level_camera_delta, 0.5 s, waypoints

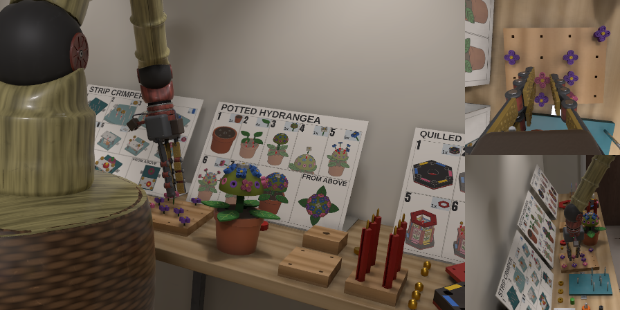R -117 341 1261, 23 97 -9, -29 -2 -96, 23. Base. Camera 412, 2 19 98, 100 -8 0

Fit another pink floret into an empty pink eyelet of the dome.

R568439477476458540498 B500500500
